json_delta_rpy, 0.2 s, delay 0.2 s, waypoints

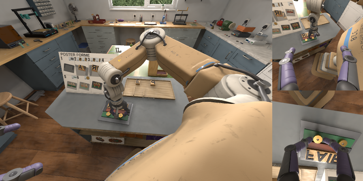R 345 -165 37, 0 0 -100, 66 75 0, 30, tips 0 -23 145, 0 23 146. L 262 88 347, 12 -77 -63, -95 -28 16, 126, tips 0 75 146, 0 -74 147. Base. Head -42 47. Camera 80 -53 547, 51 -46 -73, -67 -74 0

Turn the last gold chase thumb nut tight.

{"right": {"position": {"x": -0.2, "y": 0.9, "z": -0.3}, "rotation": {"roll": 0.0, "pitch": 0.1, "yaw": 49.7}, "grip": 0.26, "thumb": {"thumb_x": 0.0, "thumb_y": -2.0, "thumb_z": 0.0}, "index": {"index_x": 0.0, "index_y": 1.1, "index_z": 0.0}}, "left": {"position": {"x": -0.1, "y": -0.4, "z": -0.5}, "rotation": {"roll": 0.0, "pitch": -0.1, "yaw": 0.0}}, "base": {"forward": 0.1, "left": 0.1, "turn_left": 0.0}}
